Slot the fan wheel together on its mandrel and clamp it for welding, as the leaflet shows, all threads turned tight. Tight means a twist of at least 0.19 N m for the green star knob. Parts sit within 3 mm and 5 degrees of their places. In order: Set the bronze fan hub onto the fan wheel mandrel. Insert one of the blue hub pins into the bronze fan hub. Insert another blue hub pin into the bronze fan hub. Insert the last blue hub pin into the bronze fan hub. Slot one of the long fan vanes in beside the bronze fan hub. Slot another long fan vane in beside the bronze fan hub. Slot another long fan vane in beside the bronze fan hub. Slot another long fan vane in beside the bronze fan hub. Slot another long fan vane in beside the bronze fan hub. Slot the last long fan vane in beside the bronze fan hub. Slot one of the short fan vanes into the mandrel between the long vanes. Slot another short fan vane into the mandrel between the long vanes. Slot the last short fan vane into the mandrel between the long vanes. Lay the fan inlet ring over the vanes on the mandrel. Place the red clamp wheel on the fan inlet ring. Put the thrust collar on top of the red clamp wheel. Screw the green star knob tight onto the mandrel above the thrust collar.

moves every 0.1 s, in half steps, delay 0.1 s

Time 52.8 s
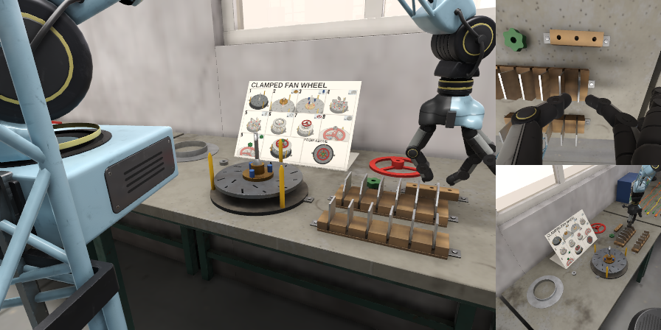C520 R602573415499600500588501452024t500475676i530624657m500523678r470622660e517426406

hold
hold
hold
hold
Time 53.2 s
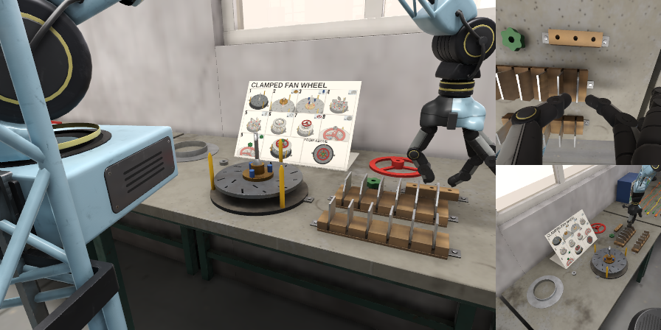C520 R602574415500600500588500452024t500475676i530624657m500523678r470622660e517425405

R497510501t500501500m500499500r500503497
R496520502t500505500m500495500
R496530502
R499530502m500495500
R497524501i500499500m500497499r500503497
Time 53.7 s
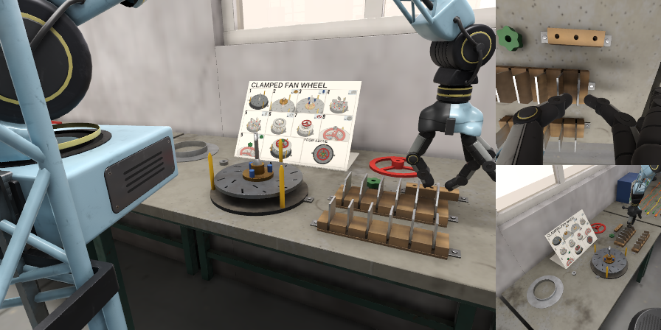C520 R601578416500600500588500452017t500479676i530624657m500519678r470621660e519428406

R500518500498500499500t500505498i500496503m500491497r500501499
R500510500t500501500i500501500m500499500r500504496
Rt500504499i500499501m500495499r500503497
Rt500499501i500503498m500504502r500505496
